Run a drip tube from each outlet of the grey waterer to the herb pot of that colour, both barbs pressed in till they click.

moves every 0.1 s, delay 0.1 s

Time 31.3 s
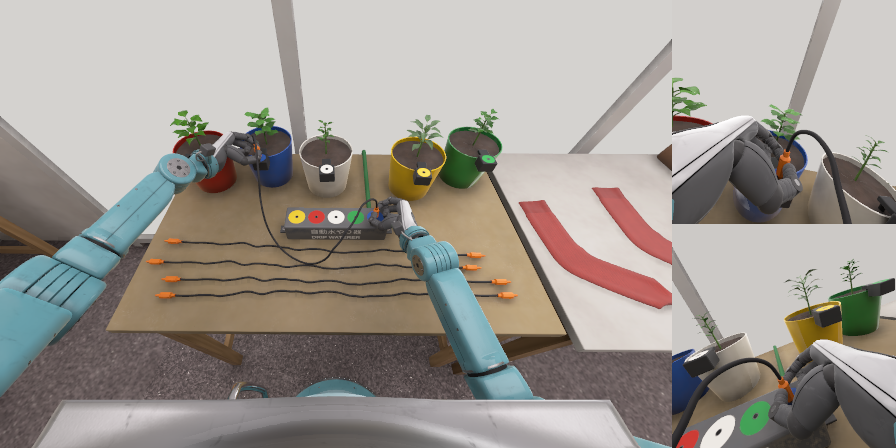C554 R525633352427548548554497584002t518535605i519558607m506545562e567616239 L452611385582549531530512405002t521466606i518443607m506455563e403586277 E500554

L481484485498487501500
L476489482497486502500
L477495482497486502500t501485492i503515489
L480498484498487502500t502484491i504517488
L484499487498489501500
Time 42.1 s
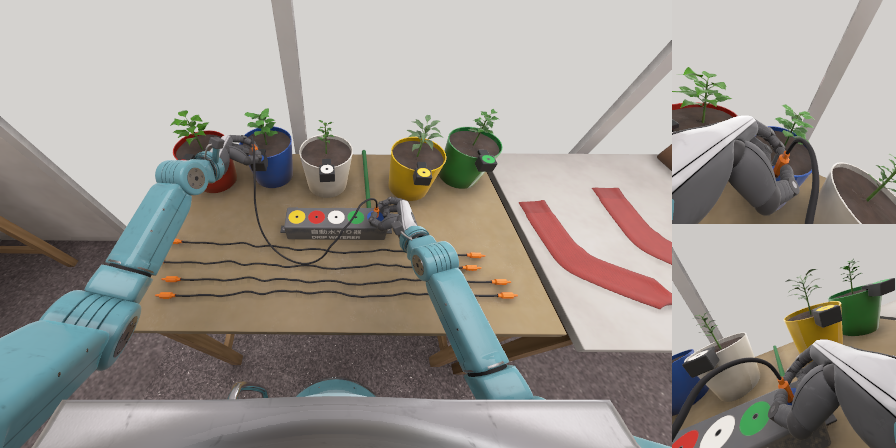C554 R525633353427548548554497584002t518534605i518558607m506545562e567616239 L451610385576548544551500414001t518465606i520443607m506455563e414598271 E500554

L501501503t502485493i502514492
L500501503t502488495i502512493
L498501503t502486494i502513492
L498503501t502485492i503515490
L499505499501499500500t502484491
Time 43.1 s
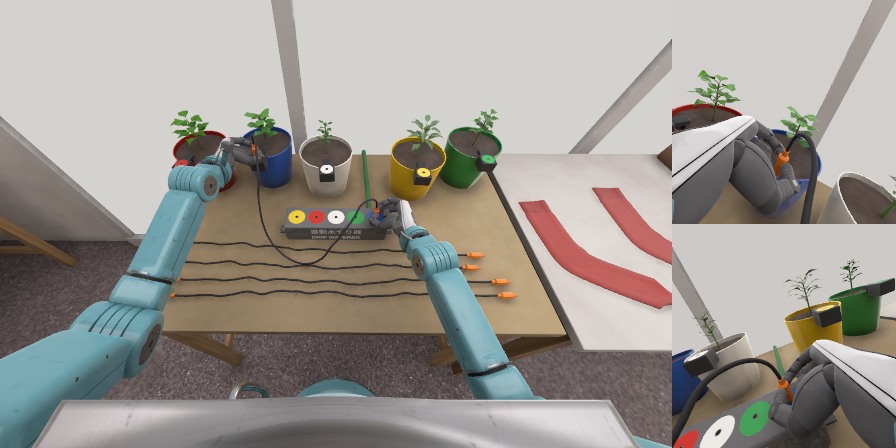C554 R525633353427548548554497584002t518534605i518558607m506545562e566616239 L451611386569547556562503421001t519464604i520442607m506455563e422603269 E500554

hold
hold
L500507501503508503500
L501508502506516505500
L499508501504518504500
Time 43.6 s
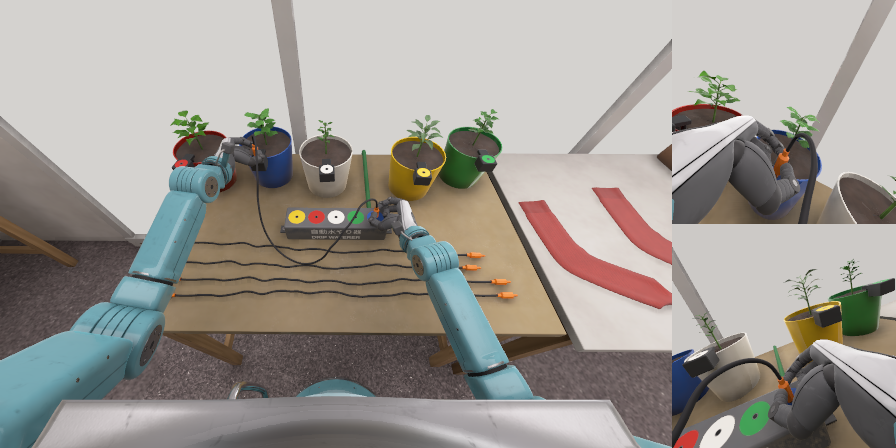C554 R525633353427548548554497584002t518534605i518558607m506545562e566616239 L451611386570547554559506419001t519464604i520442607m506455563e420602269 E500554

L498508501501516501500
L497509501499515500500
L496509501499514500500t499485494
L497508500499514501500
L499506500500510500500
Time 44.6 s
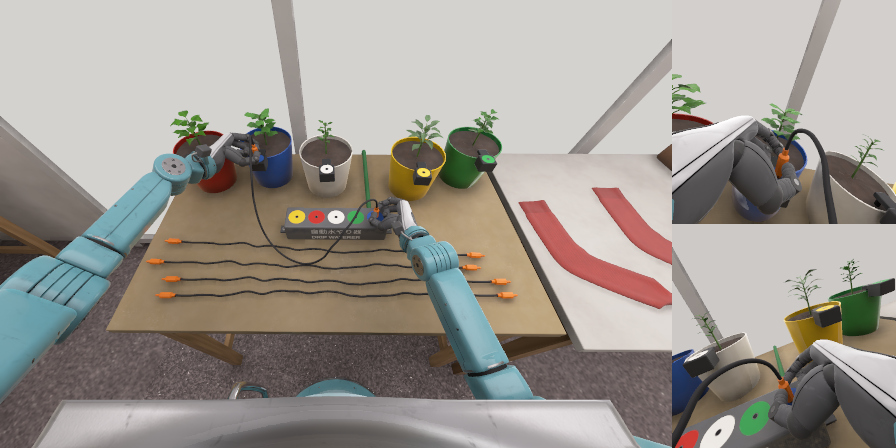C554 R525633353427548548554497584002t518534605i518558607m506545562e567616239 L451612385584547527525511404001t521465605i520443607m506455563e406587278 E500554

R502510500502486498500t501517492 L500512500507487503500
R501510501500488498500 L501511500503489501500t499481490i504517489
R501511501499490498500 L501512500501490500500t498482490
R502511500499490499500 L500512500500491500500
R500511499499488499500 L500512500499489500500
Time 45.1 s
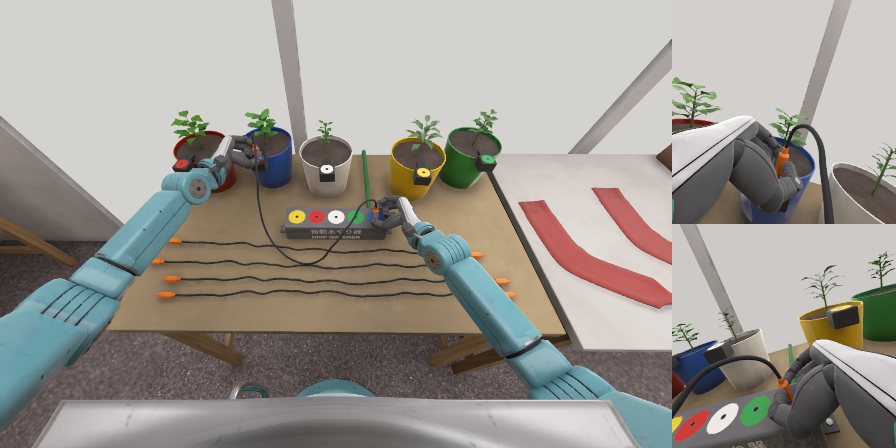C554 R525633353419548534535492593002t519534605i519558607m506545562e585610248 L451612387574546549544521413000t522464604i519443607m506455563e409595272 E500554

R498511499499484499500 L500512500499485500500
R502512499498486499500 L498513500499486501500
R505511500i504482487 L497513500498492501500t498484493
L497513500498497500500
hold
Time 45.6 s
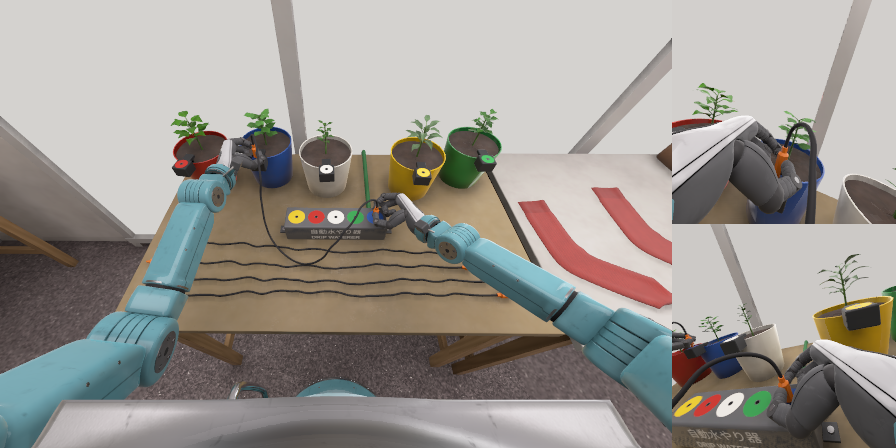C554 R524634353414548518515491598002t520535605i519558606m506545562e601595263 L450612387563546563560522423000t522463603i518443607m506455563e427606267 E500554

Lt498483492
hold
hold
Le509503498
Le518504498
Le522504498
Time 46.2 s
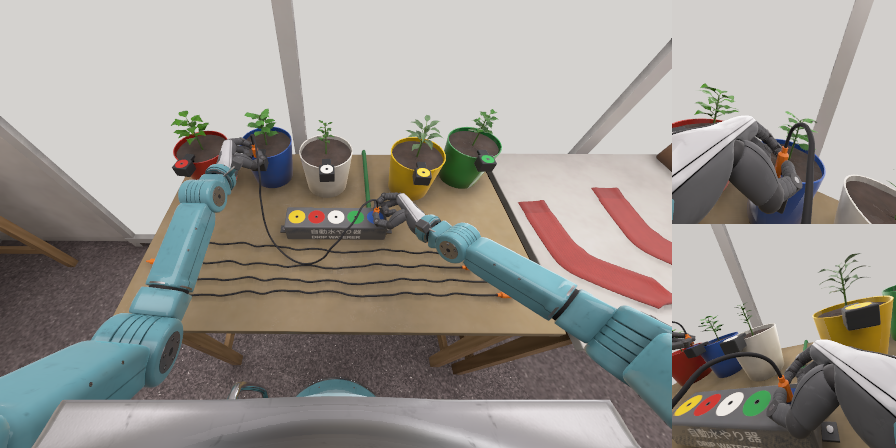C554 R525634353414548517515491598002t520535605i519558606m506545562e602595264 L451612387563545563560522424000t522463603i518443607m506455563e430606267 E500554

Le522503499
R500511498499502499500 L499513501499503500500
R499511498500508499500 L500513501500509501500
R499512498500513499500 L500514501500513501500
R500512498499517499500 L500515501499516501500
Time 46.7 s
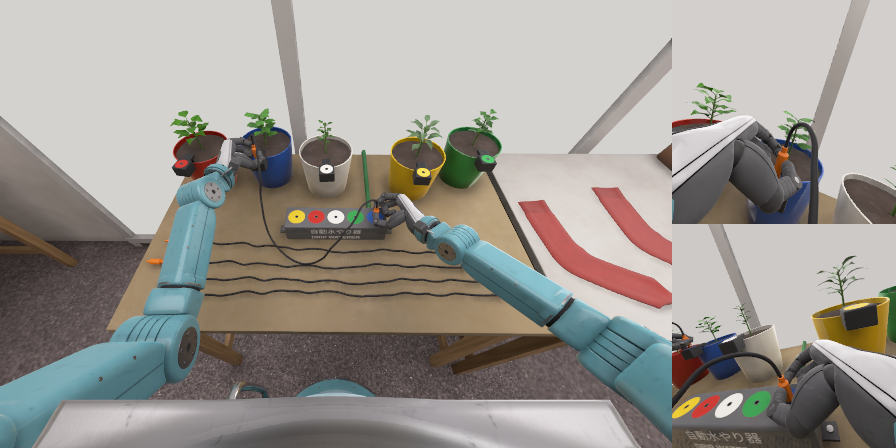C554 R524634352415548522519490598002t520535605i519558606m506545562e598600259 L451612387566545560556523421000t522463603i518443607m506455563e433606267 E500554

R501512499499518499500 L499516501498518501500
R501513499498519500500 L495515501497518500500e469478516
R501513498498519499500 L493508500499518500500t498486492i503514491
R502513498498514499500t500518490i503483490 L495506500500513500500t498485492
Lt498485491
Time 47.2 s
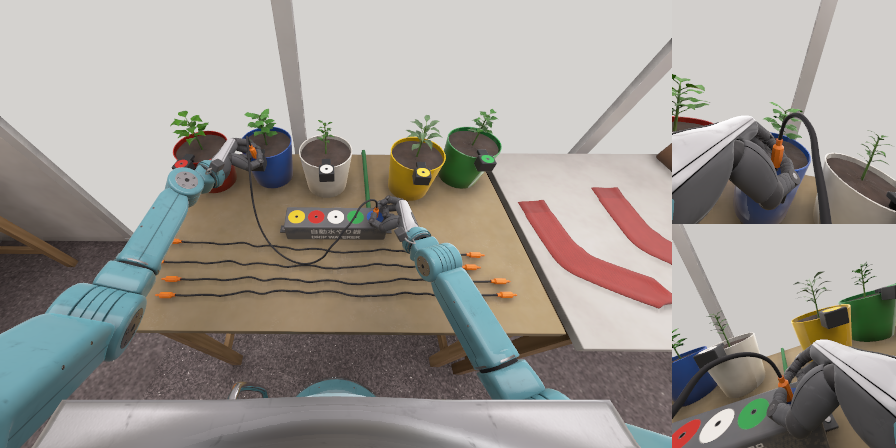C554 R525634353426547547549489587002t520535605i519558606m506545562e569615240 L452615386581546536529522407000t523458603i519448605m506455563e416596275 E500554

Lt498484490i503515489
L495506501i503516489
hold
Lt498483489
R500512500501494498500 Li503516488
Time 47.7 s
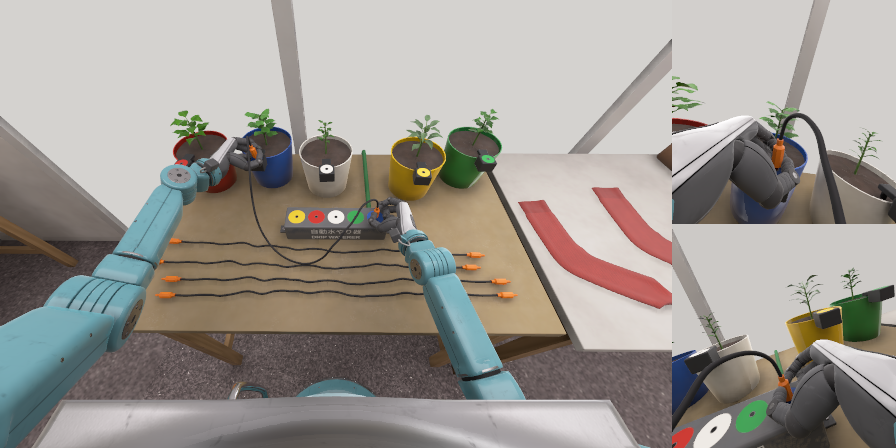C554 R525634353428547551553489584002t521535604i519558607m506545562e564616238 L452615386582546533525523406000t523458605i520449607m506455563e416595276 E500554

R500513500505487496500 Lt498482488
R500513500500482498500 Li504517487
R499513500491480502500
R500513500490481502500
R500513499494483500500
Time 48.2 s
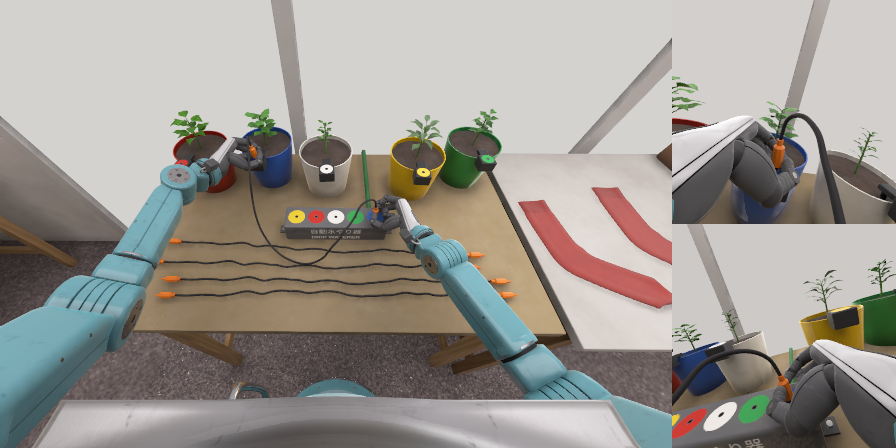C554 R524634353419547534532488594001t521536604i519558606m506545562e586610249 L452615386582546533525523406000t523458605i519449607m506455563e416595277 E500554

R503513498497487499500
R504514498
R503514498498498498500
hold
hold
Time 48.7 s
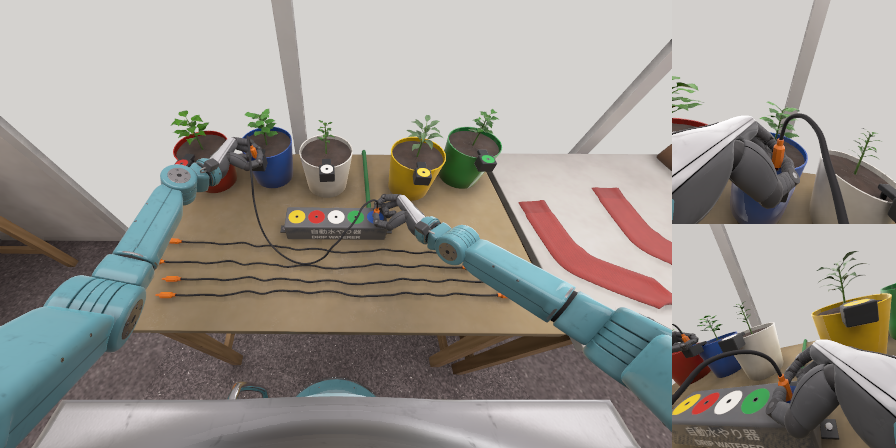C554 R525635352414548518515491598001t522535604i519558607m506545562e601596263 L452615386583546533525523406000t523458605i519449607m506455563e416595277 E500554

R499511498496505500500
R499511498493511501500e472533469
R499511498497516500500e459538460
R500511498506518497500e446537455
R501511498507520496500
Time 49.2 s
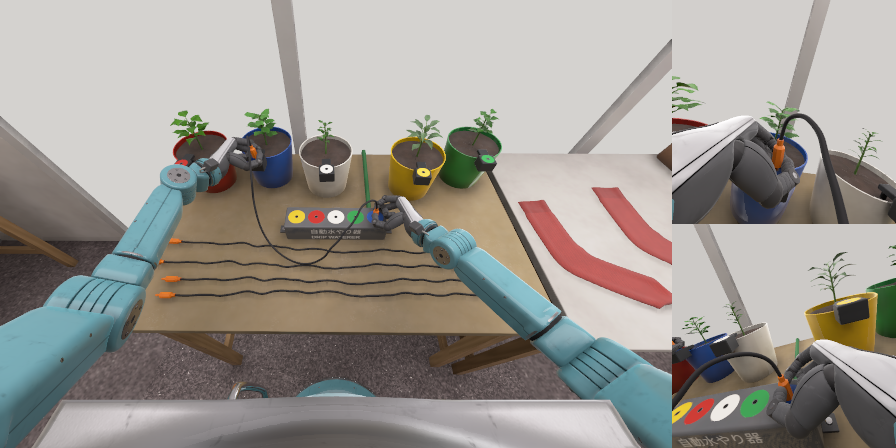C554 R524635352417548528528494596001t521535604i519558607m506545562e592606253 L452615386583546533525523406000t523458605i519450607m506455563e416595276 E500554

R501511499502520498500
R500512500498516499500
hold
R501512500498503499500
hold
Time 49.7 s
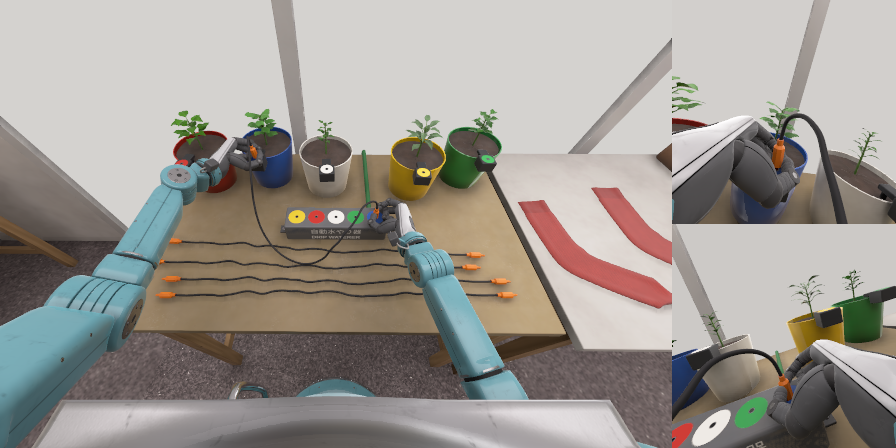C554 R525635353429547552552486584001t521536604i519558607m506545562e565616238 L452615386583546533525523406000t523458605i519449607m506455563e416595277 E500554

hold
R501512501497493500500 L498503501t499485490i504514489m500501501
R500512501495485501500 L501500500t497496497i501502495m500501505
R500512501495481501500 Lt495510501i499488500m500501508
R500512500497481500500 Lt495516501i498483500m500501509
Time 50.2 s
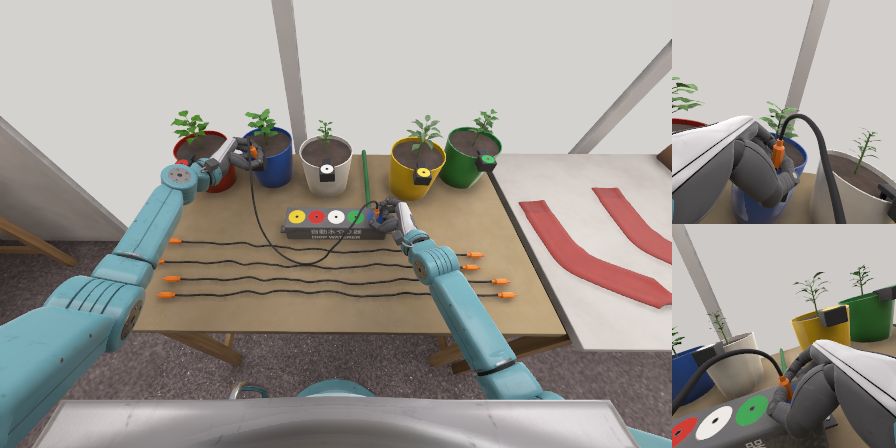C554 R525635353424548544544488589001t521536603i519558607m506545562e575614242 L453615386582547533525522406000t523458605i519449607m506456564e416595276 E500554

R500512500498482500500 L501501501t495516501i498485501m500500509
R499511499498482499500 Lt495515501m500500507
R501510499496491499500 Lt495511501
R502507500493504500500t499516493 Lm500499505
R501505499492512501500t499512494i502487493 L502504500
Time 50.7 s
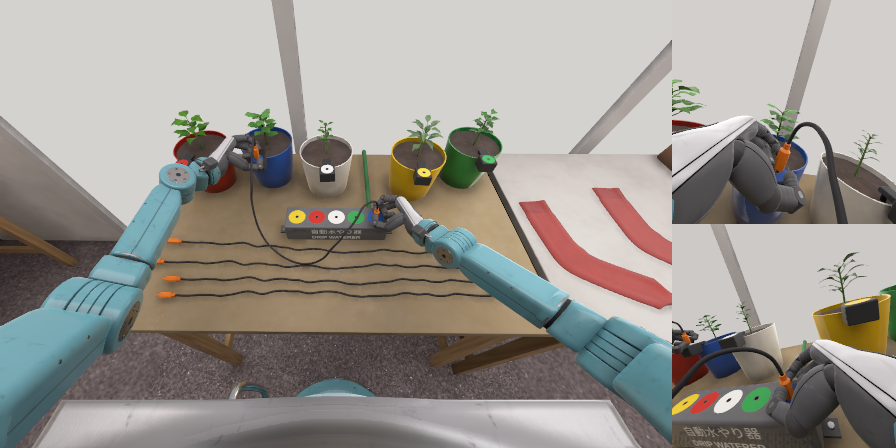C554 R524635352415548520518490598001t522536603i519557606m506545562e599598260 L452614385582546533525523406017t519476606i517431608m506457574e415595276 E500554

R501503499494516501500t500504498i501495498 L500503498498498500500t495503501i500501500
R501502499495518501500t501499500i500500499 L495501494497495499500m499500502
R502500500496520502500t501498500i499500499 L488497487495491498500t496501500m499500501
R502499500497519501500t501497501i500500499e448516474 L481492482493487496500m500500499
R505498498498512500500t501497501i500501499 L480488480493485495500t501497500m500500498
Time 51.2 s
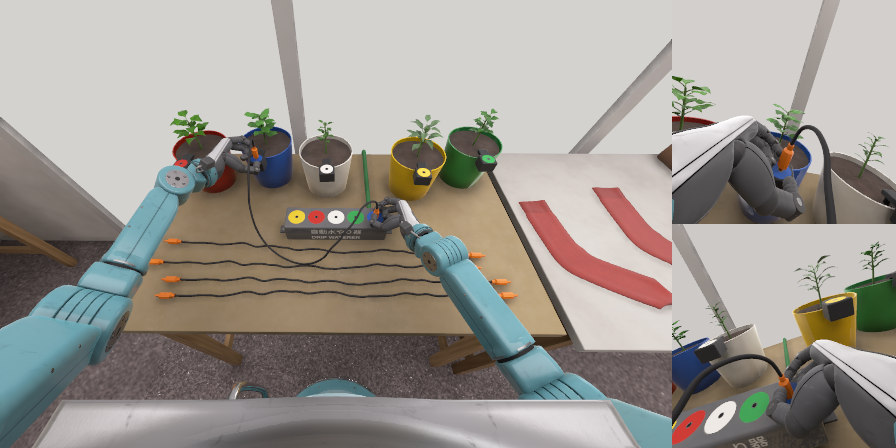C554 R525635352422549539544500590003t521534604i519560607m506545562e577613243 L449613383580547537532518407020t514480606i517432608m506456577e411596271 E500554

R509496495500505500500t500495501i499505499m500499502e498501491 L480488480493484496500t503496500
R516493490t497491502i498508500m500498506 L482490484492484496500t503496500m500501498
R522490486t496494501m500498507 L485492487493486496500
R525489484m500499507 L489495491495490497500
R524489485t498500500m500500506 L494498495497494499500
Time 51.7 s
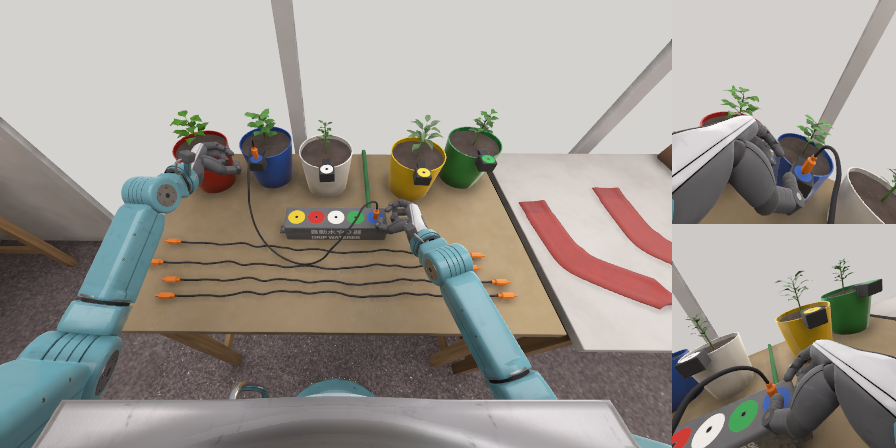C554 R531632348426549547554501584015t519525606i518567607m506543568e576615236 L439607374572547552557503418016t517475606i517432608m506457575e411604258 E500554

R521490487i500500501 L498499498498497500500
R516493489
R511495493m500500501 L500501500500500500500
R507497496
hold
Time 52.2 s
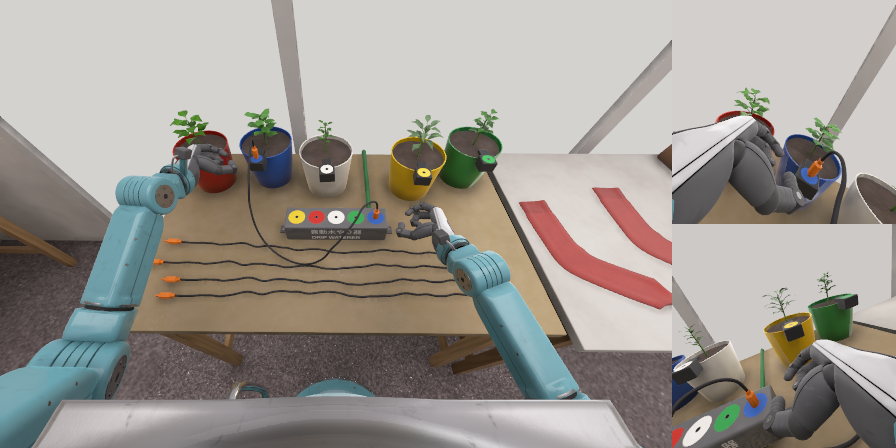C554 R541627342426549547554501584016t517525606i517568608m506543574e586612230 L437607373569548554562499422015t517475606i517432608m506457574e412605257 E500554

hold
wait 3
L499499500
hold
hold
hold
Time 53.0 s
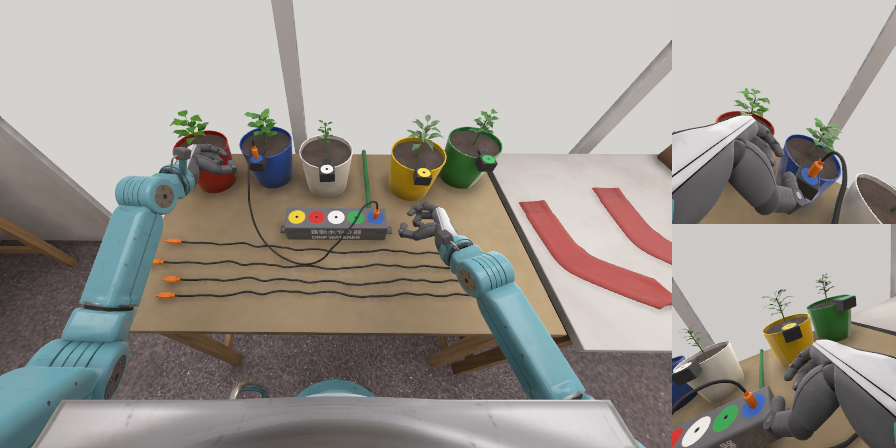C554 R542627341426549546554501584016t517525606i517568608m506543574e586612229 L437607372569548554562499422015t517475606i517432608m506457574e412605257 E500554

L503501503
L506501506
L512502512500500501500
L517503517
L519504519499500501500
L519505519499500501500
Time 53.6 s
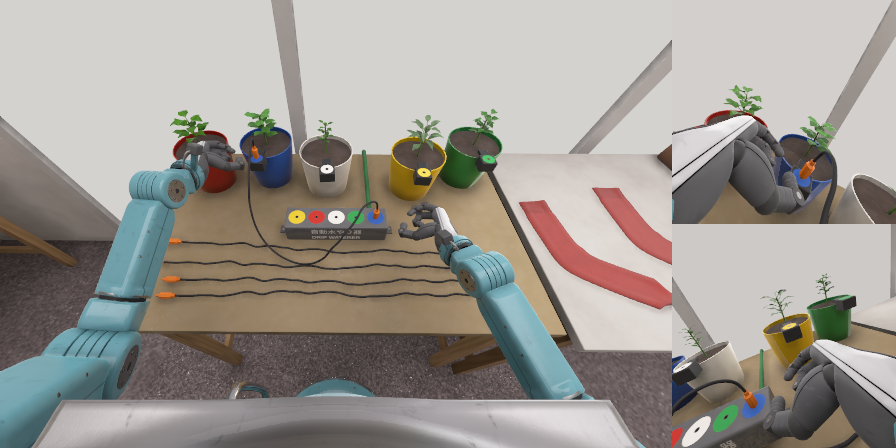C554 R542627341426549546554501584016t517525606i517568608m506543574e586612229 L442607377569548554562500422015t517475606i517432608m506457574e416605262 E500554

L517505515
L513505511500499501500
L509504507
L505502505
L502502502
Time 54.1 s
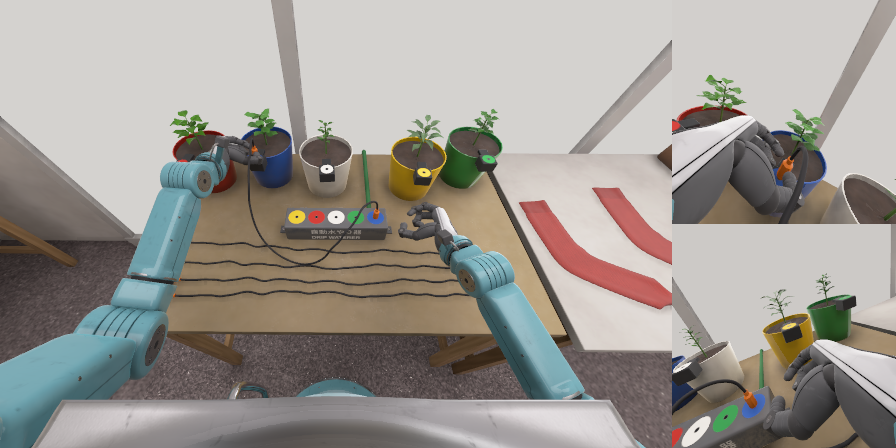C554 R542627341426549546554501584016t517525606i517568608m506543574e586612229 L449610384568550554562500422015t517475606i517432608m506457574e424603268 E500554

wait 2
L500500500t500499500i500503500
Lt500497500
Li500501500
Lt501497499i501504499m500500499
Lt500499500i500501500m500499500
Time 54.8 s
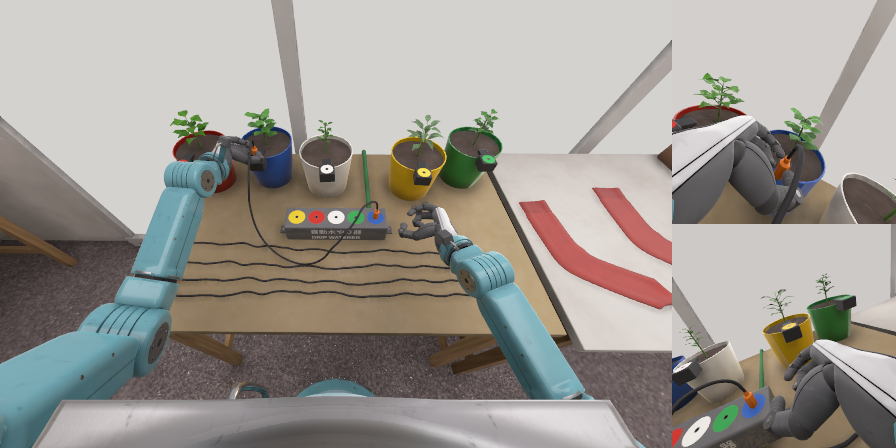C554 R542627341426549546554501584016t517525606i517568608m506543574e586612229 L450610385568550554562500422011t517472606i517434608m506457574e425603269 E500554

Lt500498499i500504499m500499499
Lt500493498i501508497m500500497
Lt501488495i502512494
Lt501487495i502511494m500500497
Lt502487495i502511495m500500497
Lm500500497
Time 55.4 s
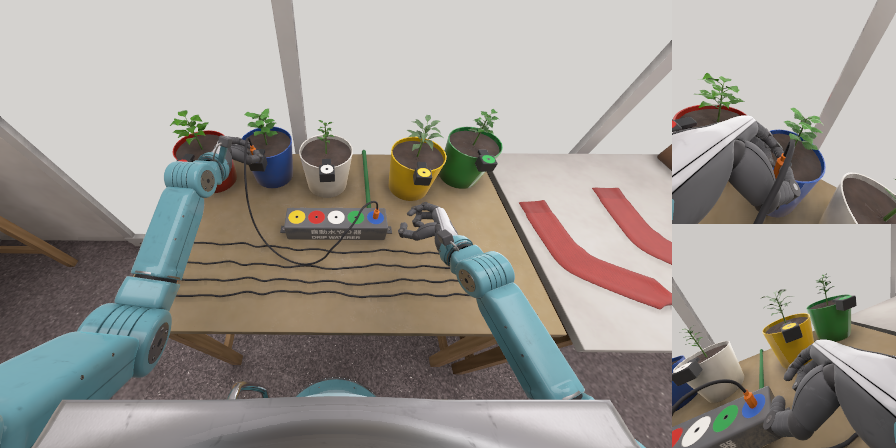C554 R542627341426549546554501584016t517525606i517568608m506543574e586612229 L450610385568550554562500422002t517466604i519441605m506457571e425603269 E500554

Lt501490496i502511495m500500497
Lt501494497i502509496m500500497
Lm500500497
Lt501493497m500500497
Lt501494498i501506497
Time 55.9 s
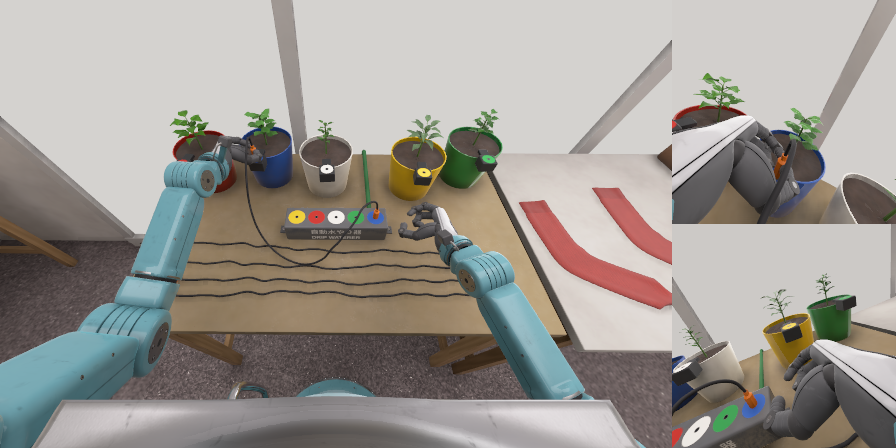C554 R542627341426549546554501584016t517525606i517568608m506543574e586612229 L450610385568550554562500422001t518465605i519441606m506457566e425603269 E500554

Lt500498499i500502499m500500501
Lt500501500i499500500m500500502
Lt500502500i500499500
Lt500502500i500499500
Lt500503500i500498500
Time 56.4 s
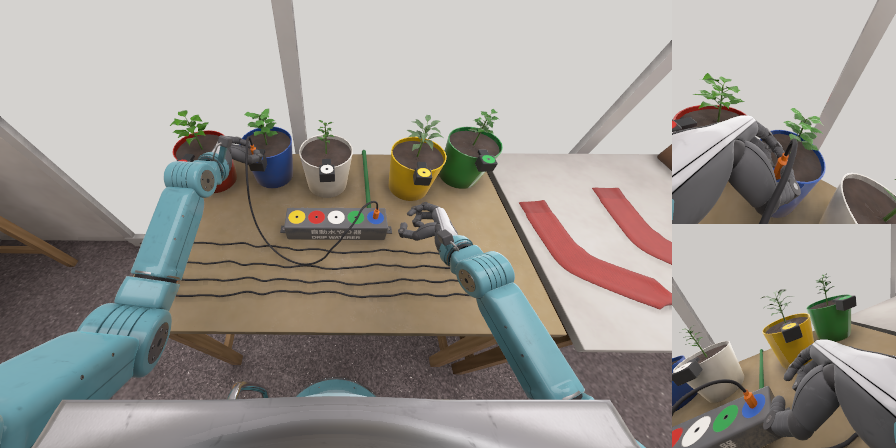C554 R542627341426549546554501584016t517525606i517568608m506543574e586612229 L450610385568550554562500422004t518467605i519440607m506457566e425603269 E500554

Lt500503500i500498500
hold
hold
Li500499500m500500503
L499500499t499498501i499502501m500500508
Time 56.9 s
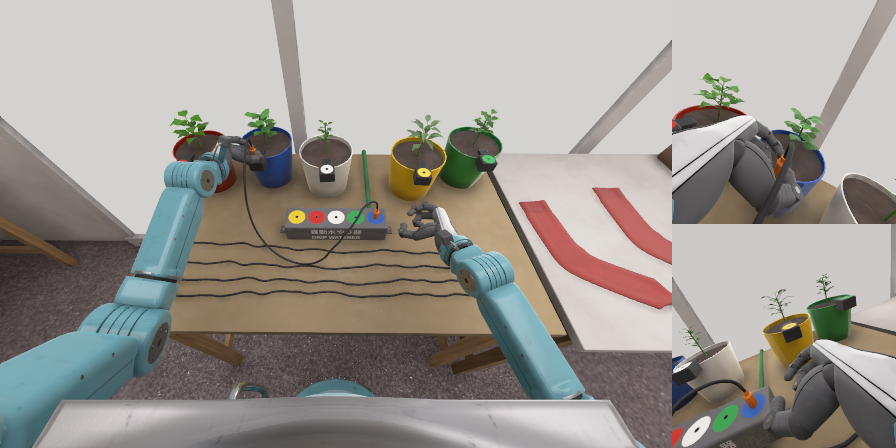C554 R542627341426549546554501584016t517525606i517568608m506543574e586612229 L450610385568550554562500422008t518470605i519438607m506457566e425603269 E500554

Lt500496501i500504501
Lt500496501
Lt500501500i500505500
Li500505500
Lt500496498i500505497m500500499
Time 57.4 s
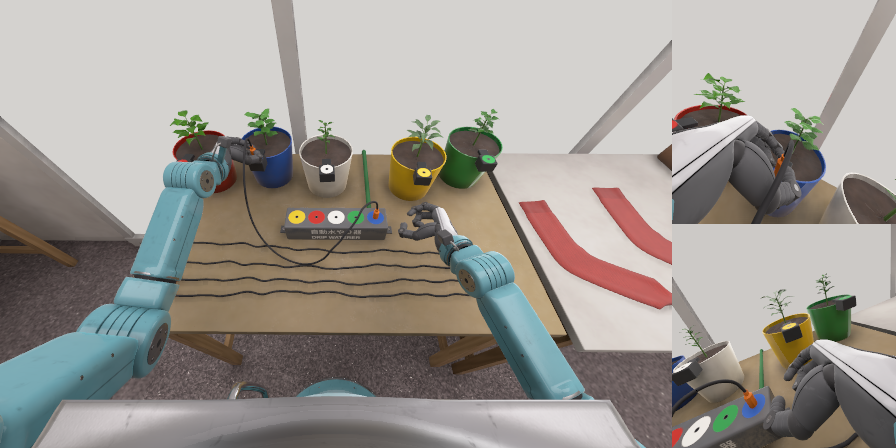C554 R542627341426549546554501584016t517525606i517568608m506543574e586612229 L450610385568550554563500422004t518469606i518442608m506457574e424603269 E500554

Lt501490496i502506495m500500497
hold
Lt501490496i501508496m500500497
Lm500500497
Li501509496m500500497
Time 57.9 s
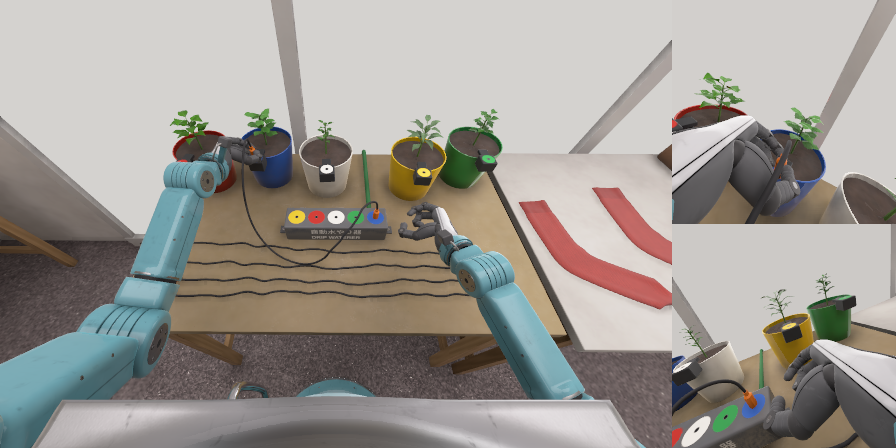C554 R542627341426549546554501584016t517525606i517568608m506543574e586612229 L450610385568550554562500422001t518466605i518443607m506457570e424603269 E500554

Lt501491496m500500497
Lm500500497
L499501500500502501500t501489494i502511493m500500497
L499503501505509504500t501487493i503513492m500500497
L498506502510515507500
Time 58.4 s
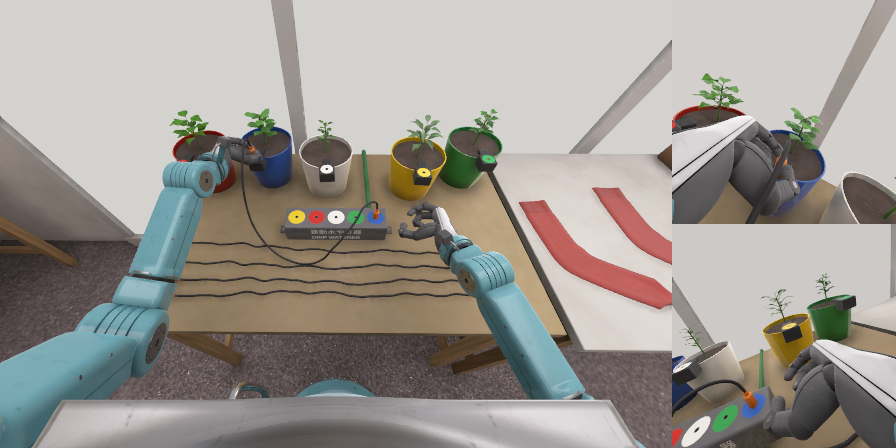C554 R542627341426549546554501584016t517525606i517568608m506543574e586612229 L450610385569550553560502420000t518465605i518443607m506456565e424603269 E500554

L497507502510516506500t501485493i503514492m500499498
L497508502509515505500t501484492i504516490
L496509502507514504500t500482491i504517489m500499499e473478511
L495509502503514503500e484481512
L496509502501514502500e496487513
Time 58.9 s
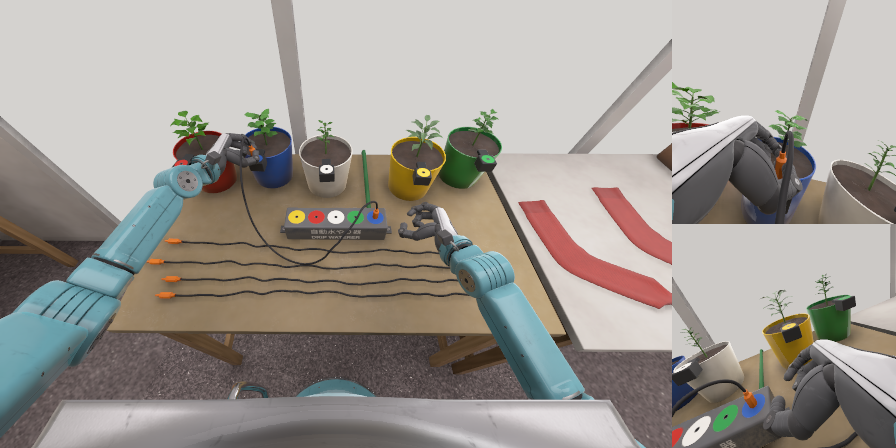C554 R542627342426549547554501584016t517525606i517568608m506543574e586612230 L450611386577549541536521409000t522465605i519445607m506455563e408594273 E500554

L497508501501511500500e503494509
Le504500503
hold
hold
hold
Lt496483490
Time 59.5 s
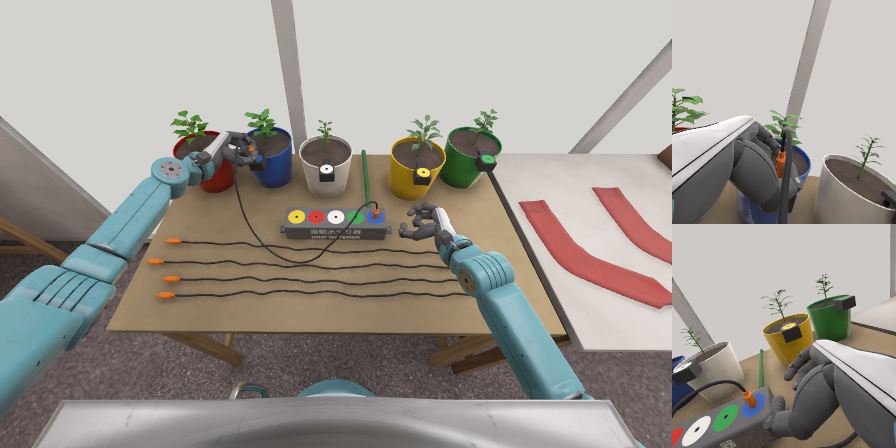C554 R542627342426549547554501584016t517525606i517568608m506543574e586612230 L449611386581548532524522406000t523464605i519445607m506455563e407590277 E500554

hold
hold
L497510500499494501500
L497513500498488501500e493504490
L498513499499486500500e500511488
